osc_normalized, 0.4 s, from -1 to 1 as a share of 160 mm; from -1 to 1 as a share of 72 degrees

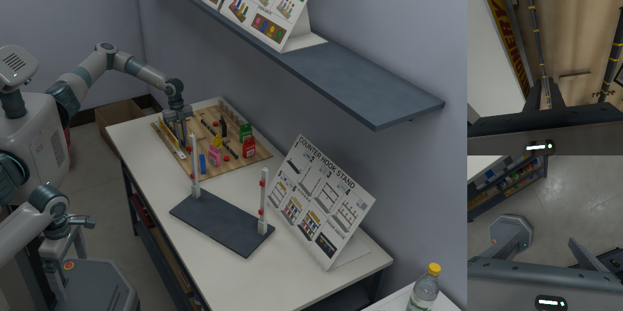R 354 -408 1014, 0 0 -100, 0 -100 0, 128. L 432 546 787, 12 -18 -98, 82 58 0, 20. Base. Camera 876 -1140 1999, -10 80 -60, 99 12 0

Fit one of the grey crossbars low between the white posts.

[0.000, 0.000, 0.000, 0.000, 0.000, 0.000, -1.00, 0.000, -0.005, 0.010, 0.007, -0.004, 0.000, 1.00, 0.000, 0.000, 0.000]
